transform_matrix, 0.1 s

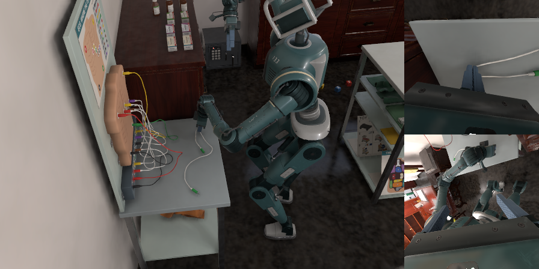R 324 -87 1175, -5 60 -80, 17 -79 -60, 110. L 468 40 765, 22 -13 -97, 2 99 -12, 1. Base. Camera 219 1431 2028, 12 -72 -68, -99 -13 -4
right matrix: 0.985 0.168 -0.050 0.324 0.164 -0.786 0.596 -0.087 0.061 -0.595 -0.801 1.175; gripper: 0.110
left matrix: -0.975 0.023 0.219 0.468 -0.004 0.992 -0.125 0.040 -0.220 -0.123 -0.968 0.765; gripper: 0.001
base: 0.000 0.000 0.000

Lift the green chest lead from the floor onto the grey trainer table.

right matrix: 0.985 0.168 -0.050 0.324 0.164 -0.786 0.596 -0.087 0.061 -0.595 -0.802 1.175
left matrix: -0.975 -0.003 0.222 0.451 -0.030 0.992 -0.120 0.054 -0.220 -0.123 -0.968 0.764; gripper: 0.000
base: 0.015 -0.001 -0.024
